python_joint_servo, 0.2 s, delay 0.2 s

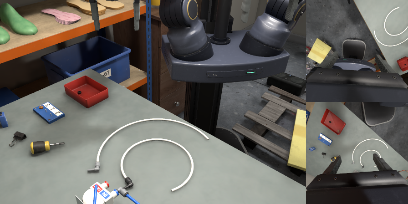R joints 42 -6 15 96 -16 82 -16, 312 -424 327, -1 0 -100, 15 99 0, 95. L joints -49 28 -5 80 -12 87 47, 376 -37 354, 0 0 -100, 0 -100 0, 110. Torso joints 522. Camera 1081 -426 617, -81 10 -58, 13 99 0
right.servo_j([0.726, -0.110, 0.269, 1.675, -0.287, 1.426, -0.280])
right.gripper.move(0.095)
left.servo_j([-0.861, 0.484, -0.084, 1.398, -0.207, 1.514, 0.820])
left.gripper.move(0.110)
torso.move(0.522)

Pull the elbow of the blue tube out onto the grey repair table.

right.servo_j([0.702, 0.021, 0.311, 1.623, -0.331, 1.368, 0.105])
right.gripper.move(0.026)
